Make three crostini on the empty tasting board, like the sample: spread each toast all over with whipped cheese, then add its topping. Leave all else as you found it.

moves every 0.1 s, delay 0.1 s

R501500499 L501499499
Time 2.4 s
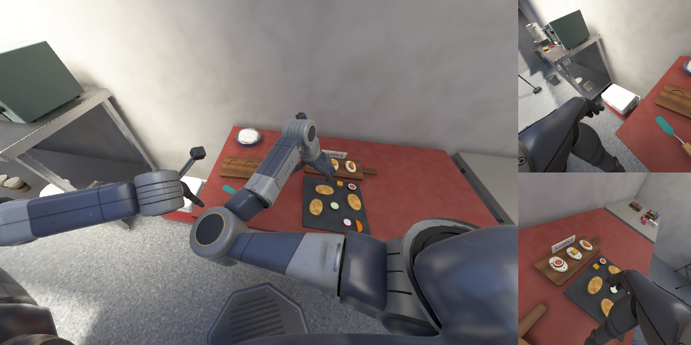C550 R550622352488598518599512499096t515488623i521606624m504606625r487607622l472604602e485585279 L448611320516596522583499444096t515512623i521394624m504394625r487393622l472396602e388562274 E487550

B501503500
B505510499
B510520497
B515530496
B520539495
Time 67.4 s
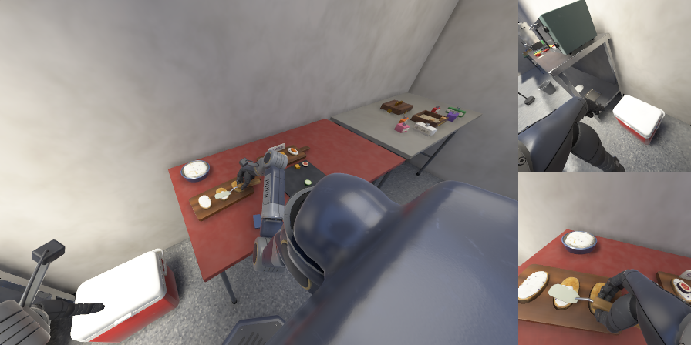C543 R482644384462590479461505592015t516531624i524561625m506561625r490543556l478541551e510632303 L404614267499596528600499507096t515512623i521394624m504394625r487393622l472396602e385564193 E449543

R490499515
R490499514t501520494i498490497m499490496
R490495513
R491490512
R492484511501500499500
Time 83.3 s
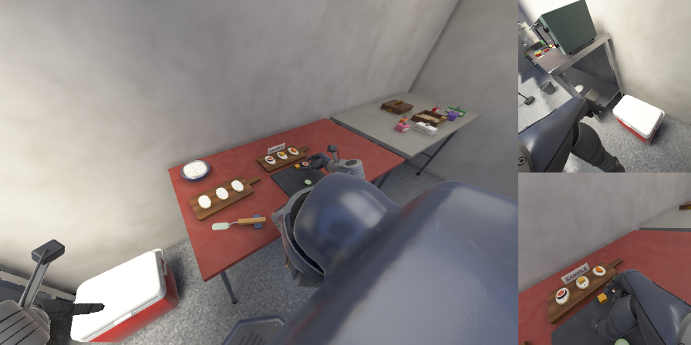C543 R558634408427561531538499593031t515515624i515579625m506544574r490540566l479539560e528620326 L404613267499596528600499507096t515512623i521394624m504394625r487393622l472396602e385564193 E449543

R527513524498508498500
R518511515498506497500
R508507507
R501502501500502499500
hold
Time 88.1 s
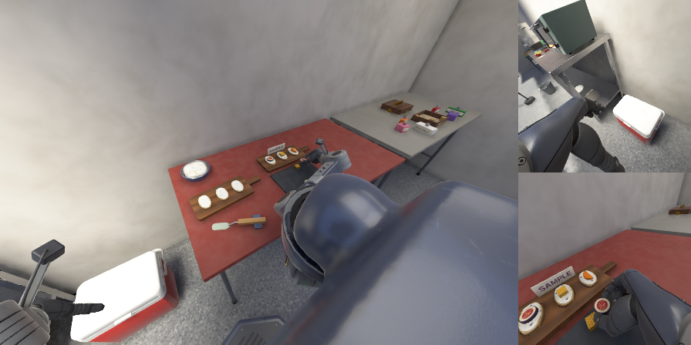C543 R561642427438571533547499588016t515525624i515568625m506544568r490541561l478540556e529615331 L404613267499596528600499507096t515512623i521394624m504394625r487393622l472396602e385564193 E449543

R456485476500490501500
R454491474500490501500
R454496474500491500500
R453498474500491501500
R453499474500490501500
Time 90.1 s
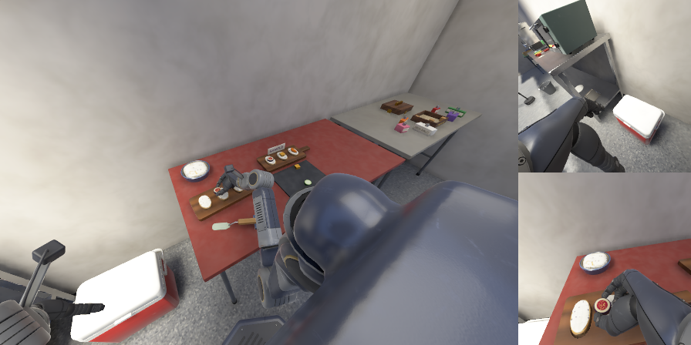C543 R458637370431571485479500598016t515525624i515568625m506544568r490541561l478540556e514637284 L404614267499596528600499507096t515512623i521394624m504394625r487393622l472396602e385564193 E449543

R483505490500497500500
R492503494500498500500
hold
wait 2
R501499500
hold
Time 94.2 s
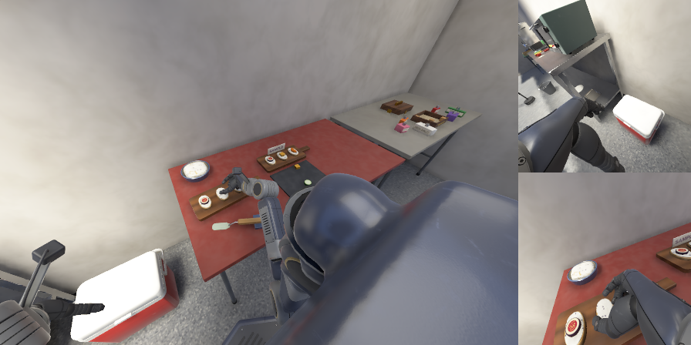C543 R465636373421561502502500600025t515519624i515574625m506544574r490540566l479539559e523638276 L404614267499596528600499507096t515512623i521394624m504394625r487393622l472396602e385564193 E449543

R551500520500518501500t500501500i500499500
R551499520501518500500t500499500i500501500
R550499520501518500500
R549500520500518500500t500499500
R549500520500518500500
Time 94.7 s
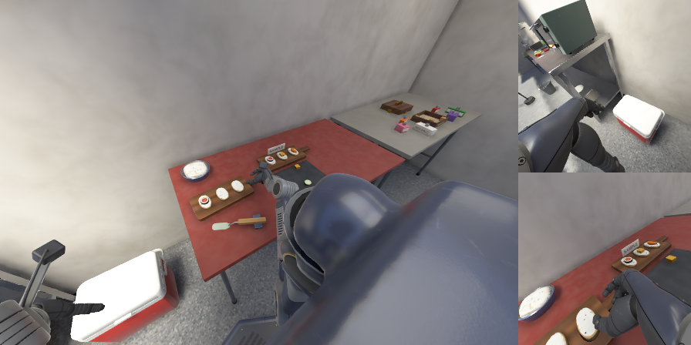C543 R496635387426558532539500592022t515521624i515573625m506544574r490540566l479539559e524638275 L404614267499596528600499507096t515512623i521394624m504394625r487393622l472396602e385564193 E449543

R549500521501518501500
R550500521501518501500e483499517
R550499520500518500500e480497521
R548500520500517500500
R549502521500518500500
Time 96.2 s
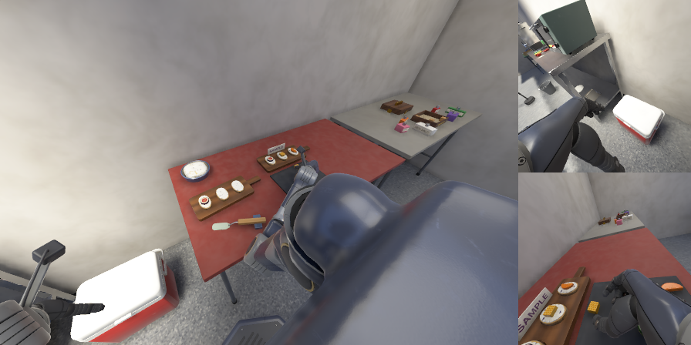C543 R555641414470561573593500538023t515521624i515573625m506544574r490540566l479539559e506631302 L404614267499596528600499507096t515512623i521394624m504394625r487393622l472396602e385564193 E449543

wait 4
R499503505498500499500
R498507512497500498500
R498511519495499498500
R498513522494499498500
R498512516495500498500
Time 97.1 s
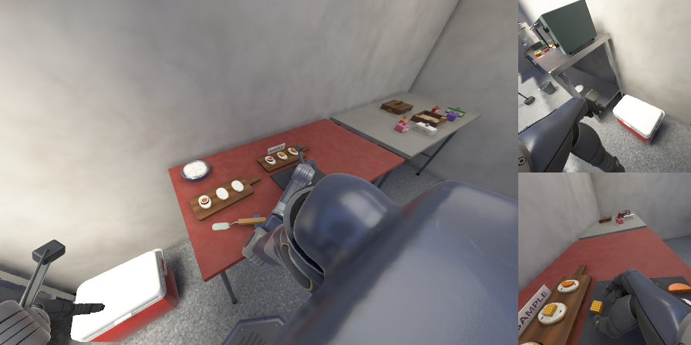C543 R554644419471565570592500538023t515521624i515573625m506544574r490540566l479539559e505628307 L404614267499596528600499507096t515512623i521394624m504394625r487393622l472396602e385564193 E449543

R499510508
R500509502
R500508500
R500505499
hold
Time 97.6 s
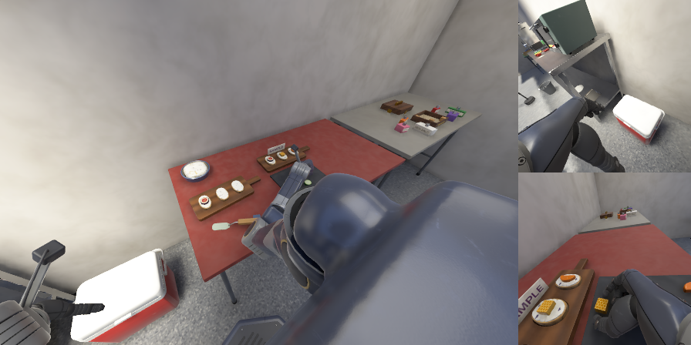C543 R554651424472569567592500538023t515521624i515573625m506544574r490540566l479539559e504626312 L404614267499596528600499507096t515512623i521394624m504394625r487393622l472396602e385564193 E449543

hold
Rt500505500i500495500
hold
Rt500505500i500495500
Rt500504500i500495500
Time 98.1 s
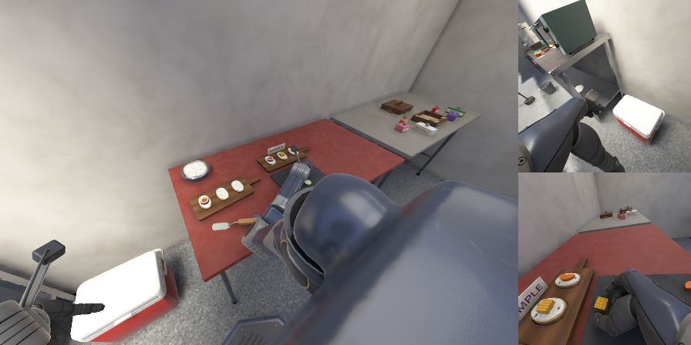C543 R554651424472569567592500538016t515525624i515569625m506544574r490540566l479539559e504626312 L404614267499596528600499507096t515512623i521394624m504394625r487393622l472396602e385564193 E449543

Rt500504500i500495500
Rt500504500i500495500
Rt500504500i500494500
Rt500503499i500496499
Rt500505498i500494498m500500497r500500497l500500498
Ri501495498
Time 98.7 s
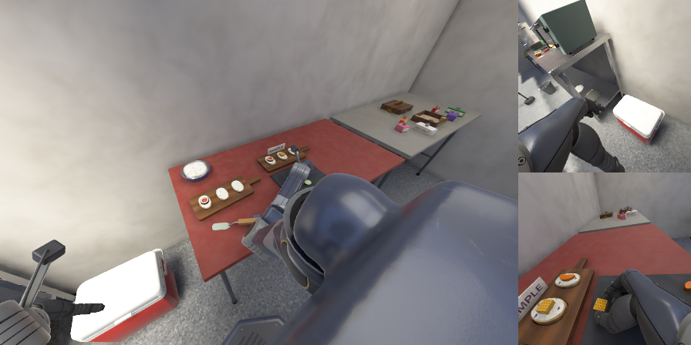C543 R554651424472569567592500538010t515528625i515564626m506544574r490540566l479539559e504626312 L404614267499596528600499507096t515512623i521394624m504394625r487393622l472396602e385564193 E449543

Rt500509498i501493498m500500497r500500497l501500497
Rm500500497r500500497
Rt501508499m500500497l500500498
hold
Rm500500497r500501498l500501498
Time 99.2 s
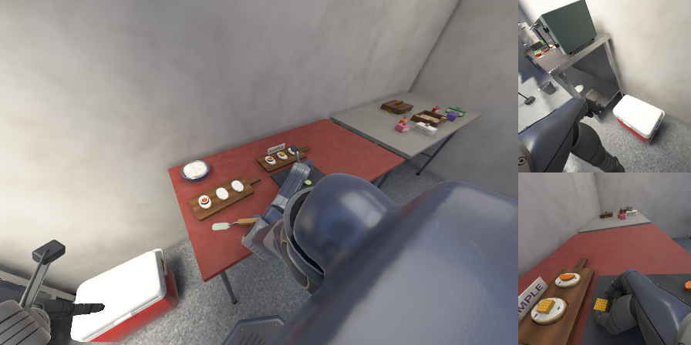C543 R554651424472569567592500538009t515529624i515563625m506544569r490540561l479539555e504626312 L404614267499596528600499507096t515512623i521394624m504394625r487393622l472396602e385564193 E449543

R501498499
R501494499
R498488498500499500500
R495482496499496500500
R489478493500492500500
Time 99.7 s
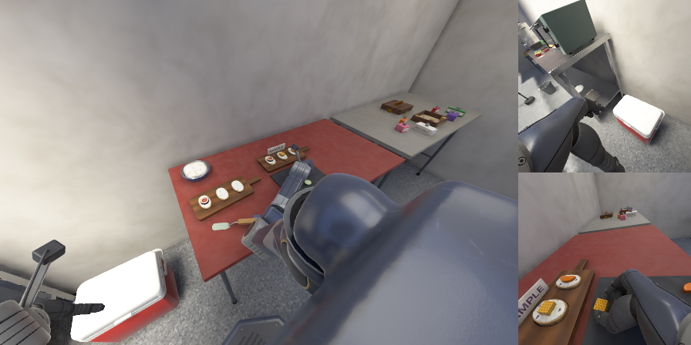C543 R553649423472569567592500539009t515529625i515563625m507544566r490541559l479540554e504626312 L404614267499596528600499507096t515512623i521394624m504394625r487393622l472396602e385564193 E449543

R481477489500487500500
R473480485500483500500
R469483483500481500500
R467488482500480500500
R465492481500480500500
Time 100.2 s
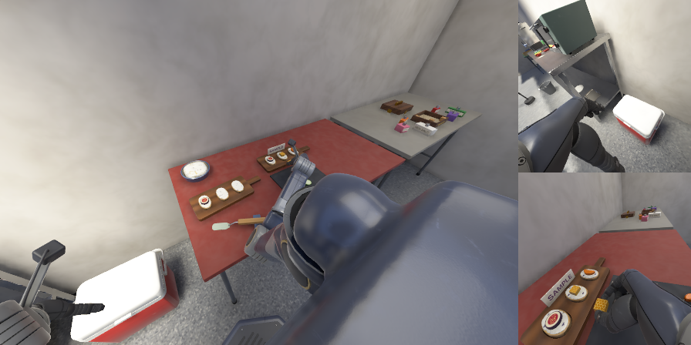C543 R541638417456570557579500561009t515529625i515563625m507544566r490541559l479540554e507629307 L404614267499596528600499507096t515512623i521394624m504394625r487393622l472396602e385564193 E449543

R463496480500481500500
R463498480500481500500
R464499480500480501500
R463499481500480501500
R463500481500481500500
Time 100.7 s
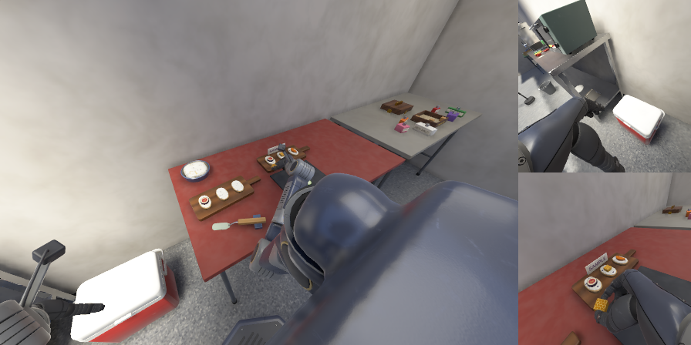C543 R520636406439570537552500586009t515529625i515563625m507544566r490541559l479540554e510633299 L404614267499596528600499507096t515512623i521394624m504394625r487393622l472396602e385564193 E449543

R463500481500481500500
R463499481500481501500
R463499481500481500500
R463499480500481500500
R462500480500481500500
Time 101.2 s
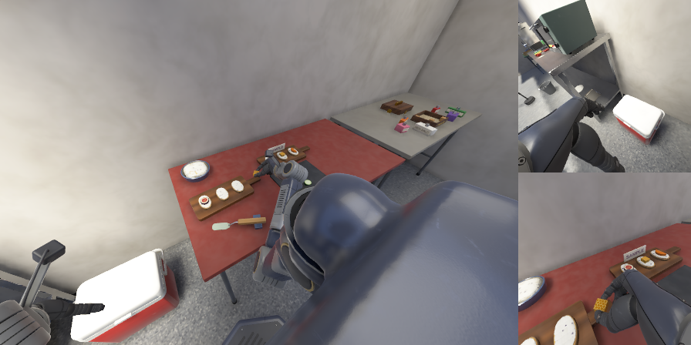C543 R499636395430570513518499598009t515529625i515563625m507544566r490541559l479540554e512635295 L404614267499596528600499507096t515512623i521394624m504394625r487393622l472396602e385564193 E449543

R462501481500481500500
R461502481499481500500
R463503481499481500500
R465504483500483501500
R472505486500486501500
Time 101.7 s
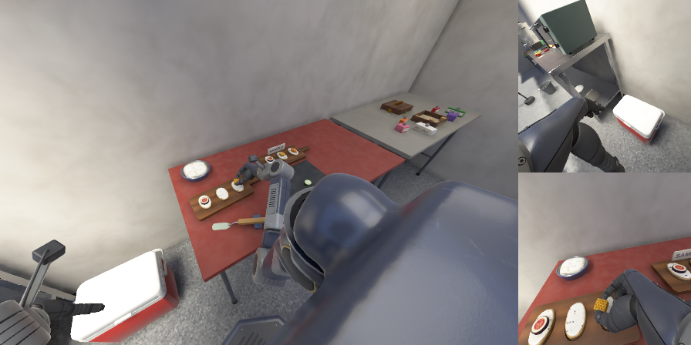C543 R477637383430570486481500598009t515529625i515563625m507544566r490541559l479540554e511634295 L404614267499596528600499507096t515512623i521394624m504394625r487393622l472396602e385564193 E449543

R481505490500490500500
R490503494500495500500
R496500497500498500500
hold
hold
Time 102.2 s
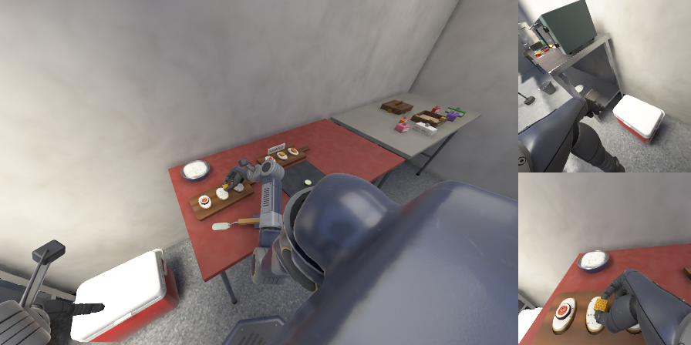C543 R467639378433570475465500594009t515529625i515563625m507544566r490541559l479540554e510634295 L404614267499596528600499507096t515512623i521394624m504394625r487393622l472396602e385564193 E449543

hold
hold
R496504498
R490508497
R488510496500500501500
R491510496
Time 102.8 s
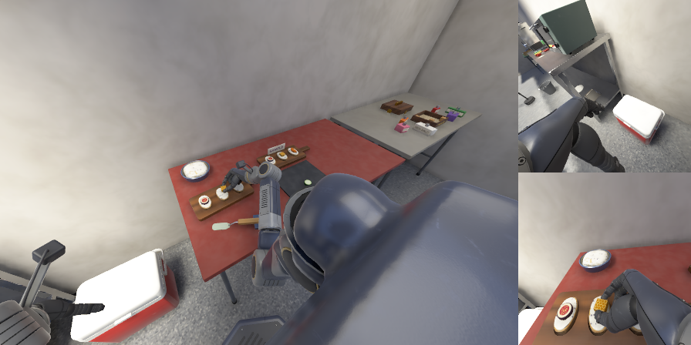C543 R465641377433570475465500594009t515529625i515563625m507544566r490541559l479540554e510634294 L404614267499596528600499507096t515512623i521394624m504394625r487393622l472396602e385564193 E449543

R495510498
R498508499t500506499i501495499r500501500
R500504499t500502500i500498500
Rt500499500i500501500r500499500
Rt500498500i500502500r500499500
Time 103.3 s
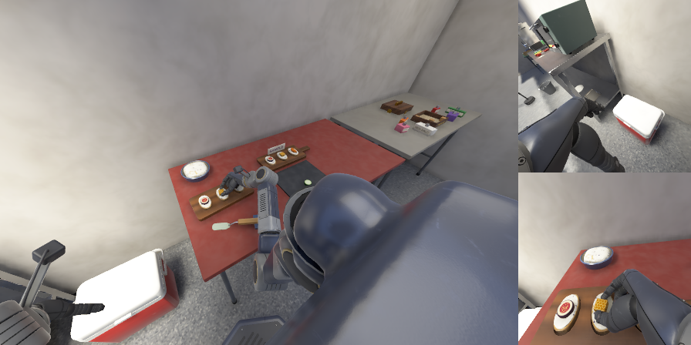C543 R462646377432569475465500594010t515529625i515564626m507544566r490541559l479540554e511635292 L404614267499596528600499507096t515512623i521394624m504394625r487393622l472396602e385564193 E449543

Rt500497500i500503500
Rt500496500i500504500
Rt501495500i500505500m500499503r500500502l500500502
Rm500498504r500500504
Rt500499500m500500506r500500504
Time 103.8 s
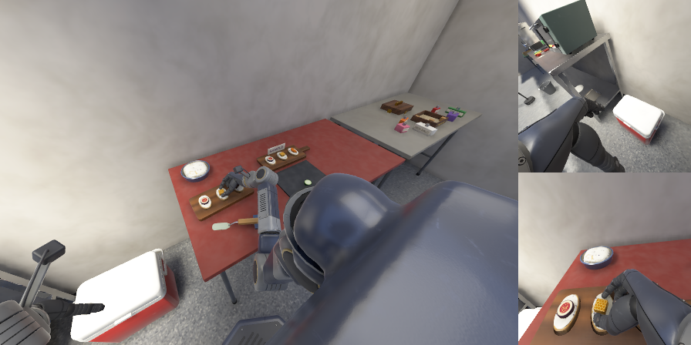C543 R462646377432569475466500594018t515523625i515570626m507543568r491540561l479540555e511635292 L404614267499596528600499507096t515512623i521394624m504394625r487393622l472396602e385564193 E449543

Rm500501505r500500504l500500502
Rm500500502
Rm500500502l500500502
Rl500500502
Rr499500501l501499502
hold
R501498499l500499501
R503491499500501501500
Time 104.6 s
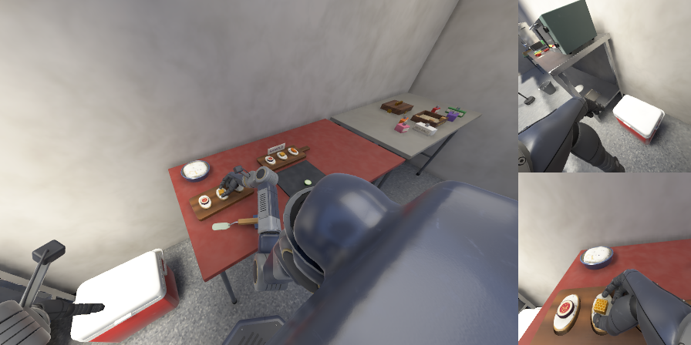C543 R462646377432569475466500594019t515523625i515571626m507543574r490540566l479539559e511635292 L404614267499596528600499507096t515512623i521394624m504394625r487393622l472396602e385564193 E449543

R507483500500502502500
R521481500499506505500
R537483500498510508500
R548487500498512508500
R553491500498512506500
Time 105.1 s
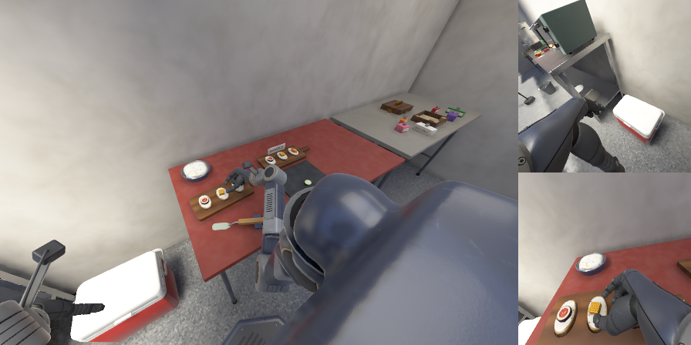C543 R471638377426564481474499597019t515523625i515571626m507543574r490540566l478539559e513636290 L404614267499596528600499507096t515512623i521394624m504394625r487393622l472396602e385564193 E449543

R554495500499512504500
R554497501500511502500e502501499
R554498501500511501500
R553499500500510500500
R554500500500510500500
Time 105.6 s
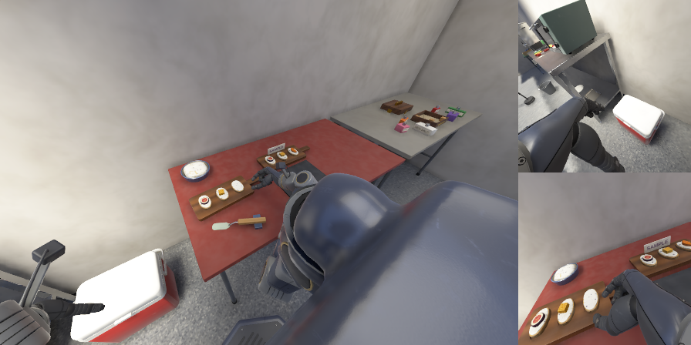C543 R500635378419558498497499600019t515523625i515571626m507543574r490540566l478539559e516637288 L404614267499596528600499507096t515512623i521394624m504394625r487393622l472396602e385564193 E449543

R554500501500511500500
R554500501500511500500
R554500500500511500500
R554499500500511500500
R553499501500511500500
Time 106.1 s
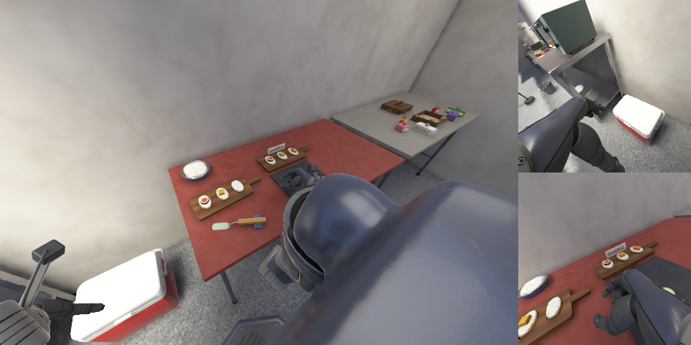C543 R531635379420558515518499598019t515523625i515571626m507543574r490540566l478539559e517635296 L404614267499596528600499507096t515512623i521394624m504394625r487393622l472396602e385564193 E449543

R553500501500510500500
R553500500500510500500
R554499500500511500500
R554500501500511500500
R553502501499512499500
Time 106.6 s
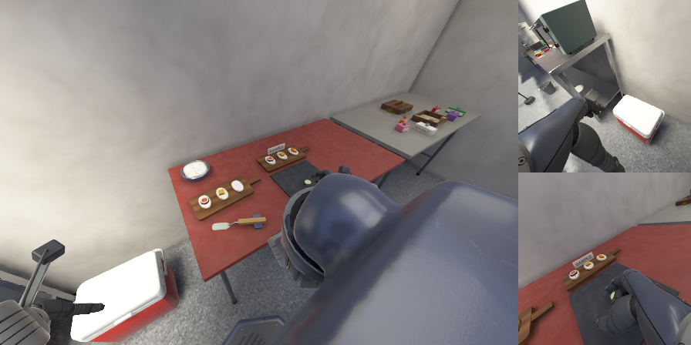C543 R557635381424558529536500593019t515523625i515571626m507543574r490540566l478539559e525631310 L404614267499596528600499507096t515512623i521394624m504394625r487393622l472396602e385564193 E449543

R552503500499512499500
R550506500499513498500
R547509500498513496500
R536510500498511496500
R524508500498508497500
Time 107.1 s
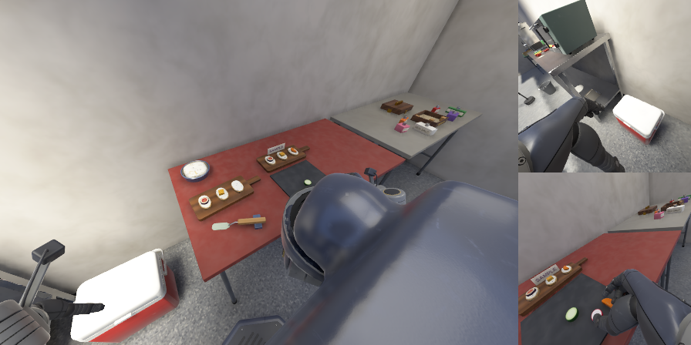C543 R589638382435560546558500582019t515523625i515571626m507543574r490540566l478539559e536625318 L404614267499596528600499507096t515512623i521394624m504394625r487393622l472396602e385564193 E449543

R511505499
R503501499
hold
hold
hold
R496503504499501498500
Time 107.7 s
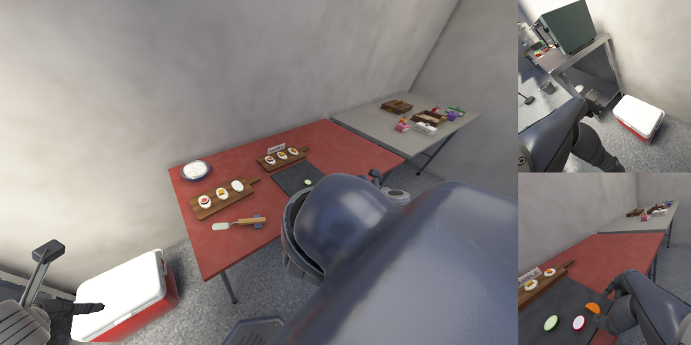C543 R596641382440563549563500577019t515523625i515571626m507543574r490540566l478539559e538625318 L404614267499596528600499507096t515512623i521394624m504394625r487393622l472396602e385564193 E449543

R492507509498501497500
R488510514497501496500
R486513516496501495500
R490512512497500496500
R495511506498500498500
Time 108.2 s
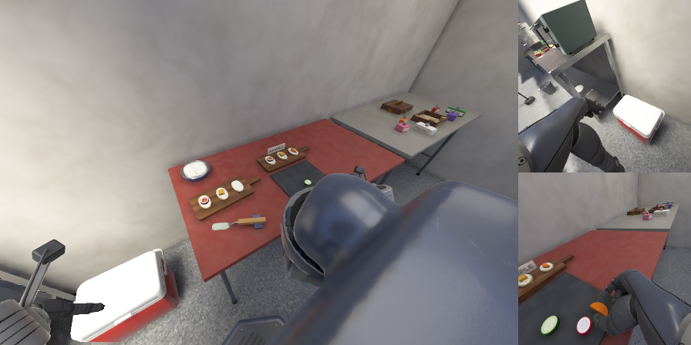C543 R590647389445570546564500577019t515523625i515571626m507543574r490540566l478539559e533626317 L404614267499596528600499507096t515512623i521394624m504394625r487393622l472396602e385564193 E449543

R498510502
R499508500
R500504499
hold
hold
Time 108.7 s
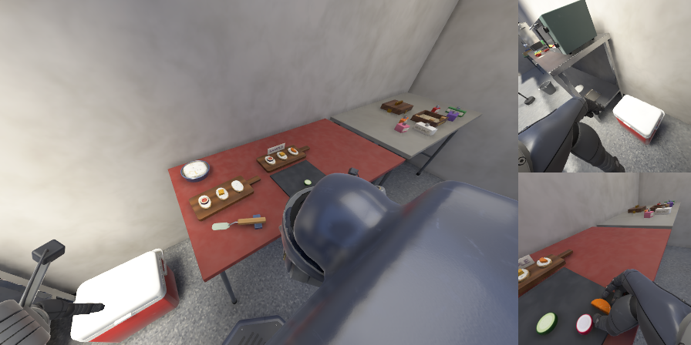C543 R589651390446571545564500576019t515523625i515571626m507543574r490540566l478539559e532627316 L404614267499596528600499507096t515512623i521394624m504394625r487393622l472396602e385564193 E449543

Rt500506500i500494500
Rt500507500
Rt500507499i500493499
Rt500506499i500493499
Rt500505500i500494500
Rt500501500i500499500
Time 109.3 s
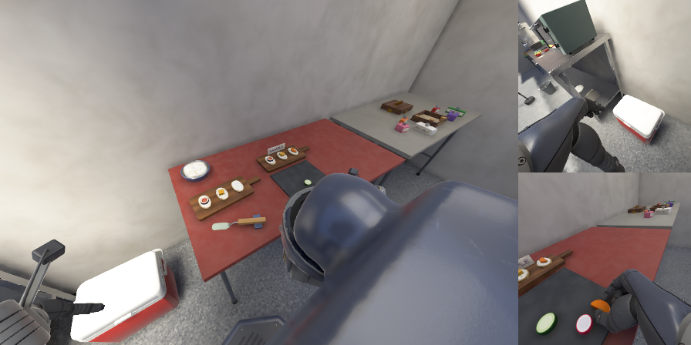C543 R590651390446571545565500576008t515530624i515563626m507543574r490540566l478539559e532627316 L404614267499596528600499507096t515512623i521394624m504394625r487393622l472396602e385564193 E449543

Rt501505498i501495498m500500498r500500498l501500498
Rm500500497r500500497
Rt501508498i501493498m500500497l501500497
Rm500500497r500500497
Rm500500497r500500497l500500498
Rm500500497l500501498
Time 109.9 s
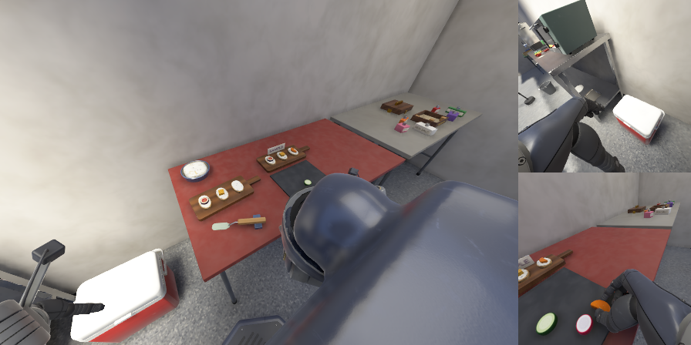C543 R590651390446571546565500576006t515532624i516563625m507544571r490540563l479539556e532627316 L404614267499596528600499507096t515512623i521394624m504394625r487393622l472396602e385564193 E449543

hold
Rm500500498r500501498l500501499
R500496499
R500492499
R496485499
R490480498500499500500
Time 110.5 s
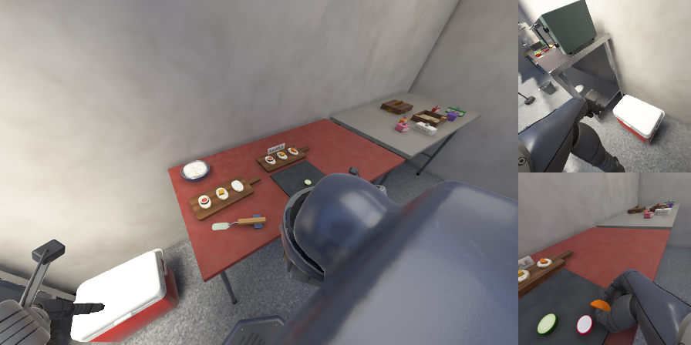C543 R590649390446571546565500576006t515532624i515563625m507544567r490541560l478540554e532627316 L404614267499596528600499507096t515512623i521394624m504394625r487393622l472396602e385564193 E449543

R477476498500498500500
R464476498501496500500e480505492
R455480497501496500500
R451486496500496500500
R449491496500496500500
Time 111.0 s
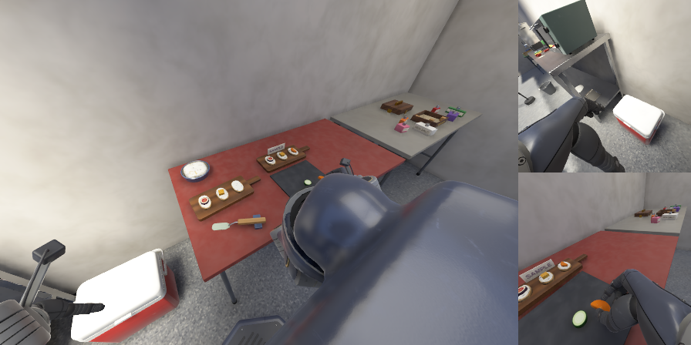C543 R574638389445571544561499579006t515532624i515563625m507544567r490541560l478540554e524629312 L404614267499596528600499507096t515512623i521394624m504394625r487393622l472396602e385564193 E449543

R449495496500496501500
R448498497500496501500
R448499497500496500500
R448499496500496500500
R448499496501496501500
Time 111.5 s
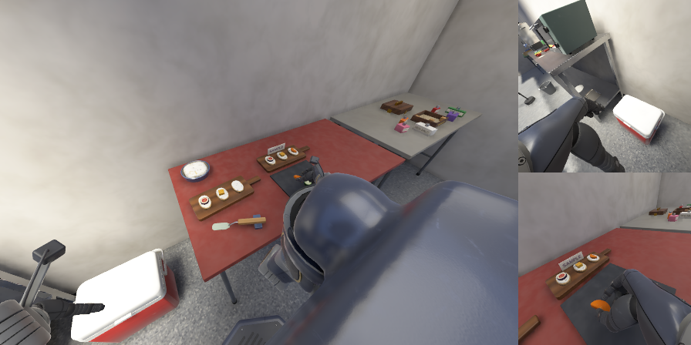C543 R548636388442571540556500583006t515532624i515563625m507544567r490541560l478540554e517636293 L404614267499596528600499507096t515512623i521394624m504394625r487393622l472396602e385564193 E449543

R448500497501496501500
R448500497500496500500
R448500497500496500500
R448500497500496501500
R448501497500496501500
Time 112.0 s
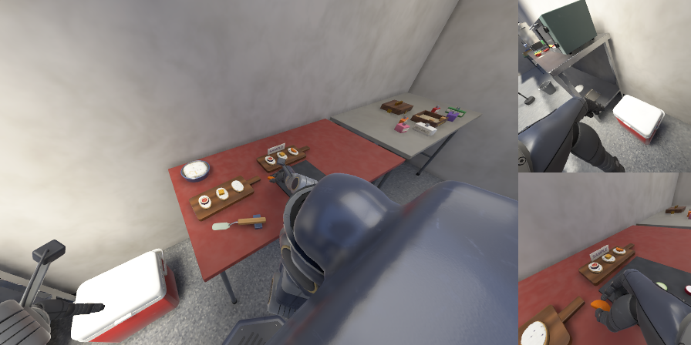C543 R516636386439571535549499587006t515532624i515563625m507544567r490541560l478540554e522638277 L404614267499596528600499507096t515512623i521394624m504394625r487393622l472396602e385564193 E449543

R449503497500496500500
R453505497500496500500
R459505497500497500500
R470505497500498500500
R480504498
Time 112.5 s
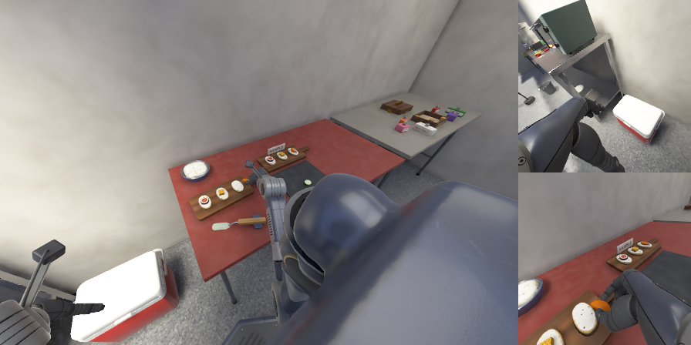C543 R489638385437571531543500590006t515532624i515563625m507544567r490541560l478540554e524638276 L404614267499596528600499507096t515512623i521394624m504394625r487393622l472396602e385564193 E449543

R491503499500499500500
hold
R501499500
hold
hold
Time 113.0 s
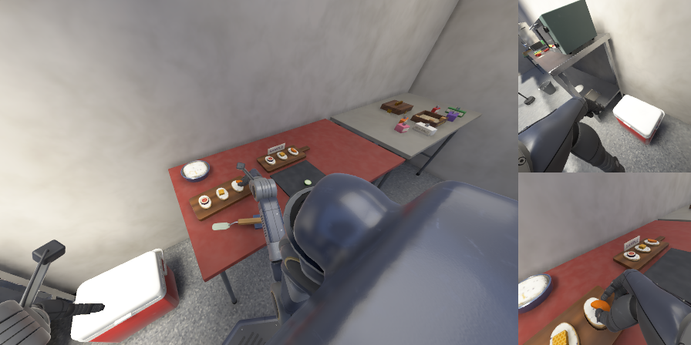C543 R483639384436571530542499591006t515532624i515563625m507544567r490541560l478540554e523638276 L404614267499596528600499507096t515512623i521394624m504394625r487393622l472396602e385564193 E449543

hold
R496503502
R491508505500500501500
R489510506
R491510504
R495509502
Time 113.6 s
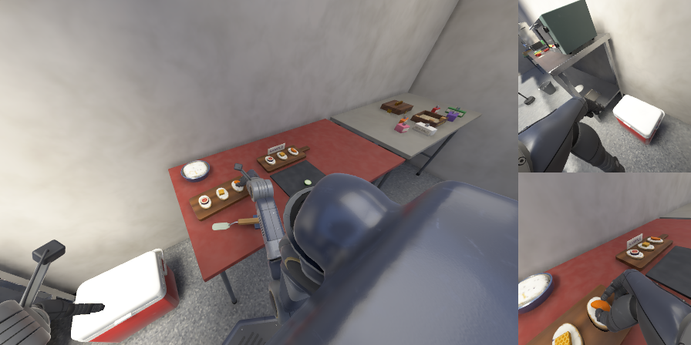C543 R480642386436571530542500591006t515532624i515563625m507544567r490541560l478540554e522638277 L404614267499596528600499507096t515512623i521394624m504394625r487393622l472396602e385564193 E449543

R499508500t500504499i500495499r500501499
R500505499t500501500i500498500r500501500
Rt500499500i500501500r500499500
Rt500498500i500502500r500499500
R501499500t500497500i500503500
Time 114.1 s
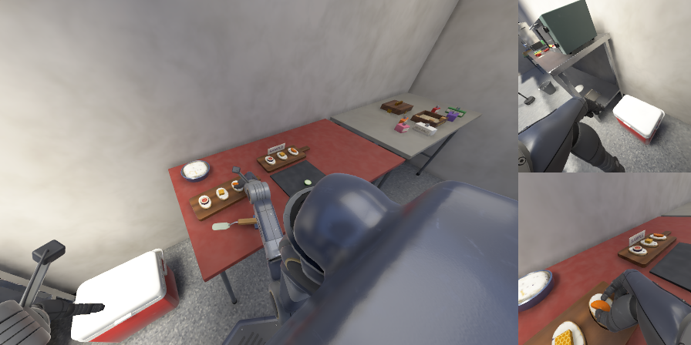C543 R478646387436571530542500591008t515531624i515564626m507544567r490541559l478540554e523638277 L404614267499596528600499507096t515512623i521394624m504394625r487393622l472396602e385564193 E449543

Rt500496500i500504500
Rt500496500m500500502r500500502l500500501
Rm500501503l501499503
Rm499501504r500499503l501498503
Rt501499500r500499503l501499503
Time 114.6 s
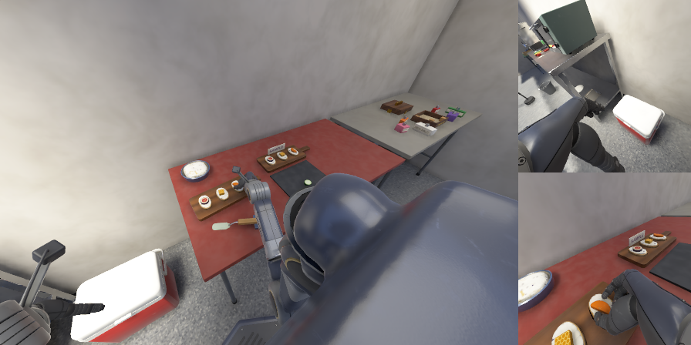C543 R478646387436571530542500591015t515526624i515568626m507544569r490540561l478540555e522638277 L404614267499596528600499507096t515512623i521394624m504394625r487393622l472396602e385564193 E449543

Rm500500502r500500502l500500502
Rt500499500m500500502r500500502
Rm500500502r500500502l500500501
Rm500500502
Rr500501501
R501498499m500499501
R501492499l500500501
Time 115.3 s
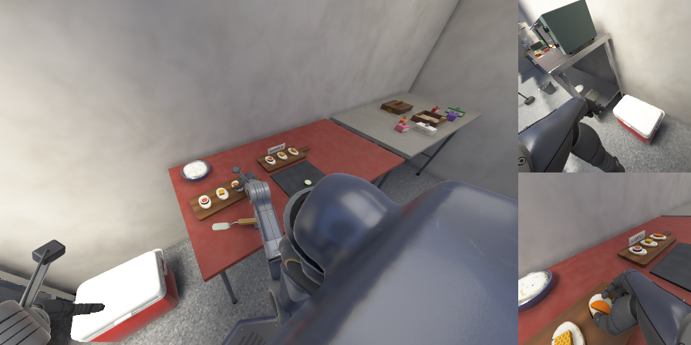C543 R478646387436571530542500591016t515525624i515569626m506544573r490540566l479539559e522638277 L404614267499596528600499507096t515512623i521394624m504394625r487393622l472396602e385564193 E449543

R504484500500499500500t500496500i500504500
R516480503500496502500t500488500i500512500
R528478505500492503500t500483500i500517500
R537477506501488504500
R541476506501486505500
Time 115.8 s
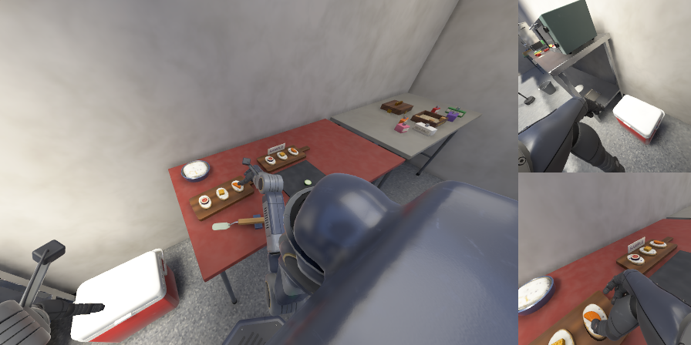C543 R487636388431569524534501594037t515511624i515583626m506543574r490540566l478539560e519638280 L404614267499596528600499507096t515512623i521394624m504394625r487393622l472396602e385564193 E449543

R543476507501486505500
R543476507501486505500
R541476506501486505500
R538478505501487504500
R530483504501490503500
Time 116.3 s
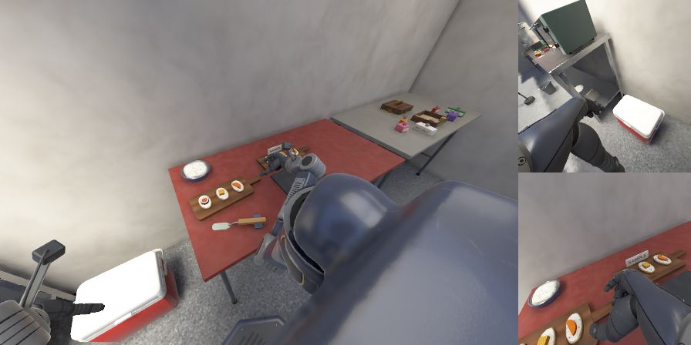C543 R509623391421561506508501600043t515507624i515586626m506543574r490540566l478539560e513632303 L404614267499596528600499507096t515512623i521394624m504394625r487393622l472396602e385564193 E449543

R520488502501494502500
R510494500
R503498499500499500500
hold
hold
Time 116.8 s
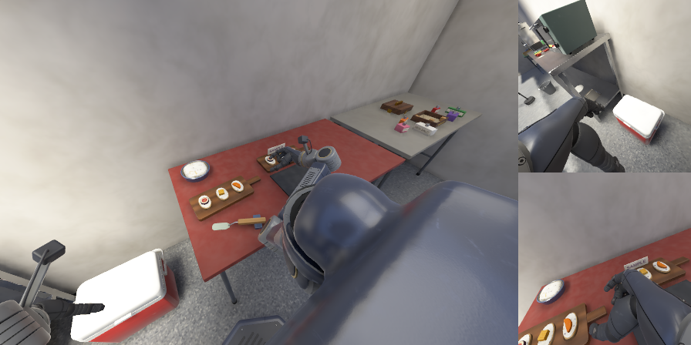C543 R517619392419559500500500600043t515507624i515586626m506543574r490540566l478539560e516627315 L404614267499596528600499507096t515512623i521394624m504394625r487393622l472396602e385564193 E449543

hold
hold
hold
hold
hold
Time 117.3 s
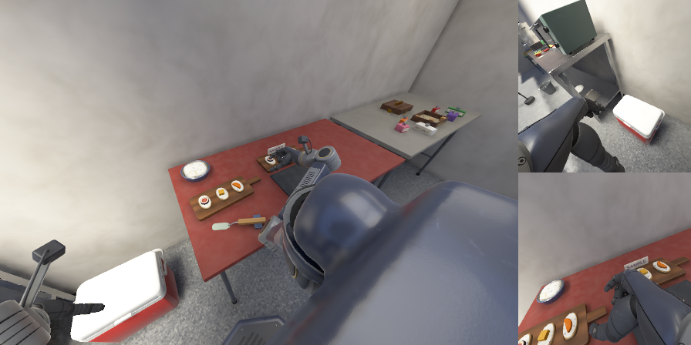C543 R517619392419559500500500600043t515507624i515586626m506543574r490540566l478539560e516627315 L404614267499596528600499507096t515512623i521394624m504394625r487393622l472396602e385564193 E449543

hold
hold
hold
hold
hold
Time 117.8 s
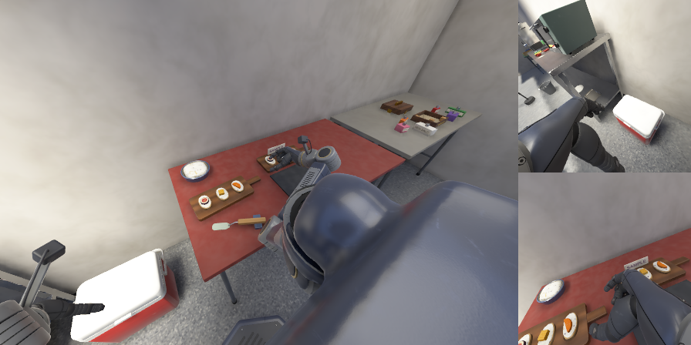C543 R517619392419559500500500600043t515507624i515586626m506543574r490540566l478539560e516627315 L404614267499596528600499507096t515512623i521394624m504394625r487393622l472396602e385564193 E449543

done
